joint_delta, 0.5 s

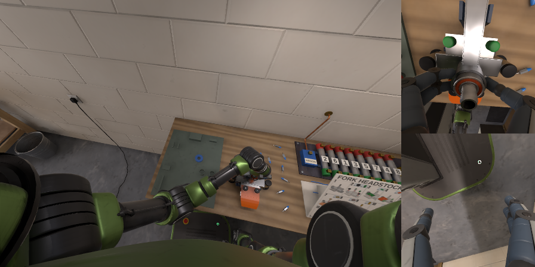R joints 21 -15 32 -3 -52 -1, 32 -207 537, 8 -3 -100, 95 -29 9, 126, tips 0 -75 146, 12 74 147, -12 74 147. L joints -55 18 81 28 -70 135, 358 -252 922, -1 1 -100, -12 -99 -1, 42, tips 0 32 130, 12 -28 130, -12 -27 130. Torso joints 734. Base. Camera 101 3 1726, 53 5 -84, 8 -100 0

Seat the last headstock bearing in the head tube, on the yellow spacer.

R498501497501501500500t500500500 L501499498502504497501t500502501i500498500m500498500
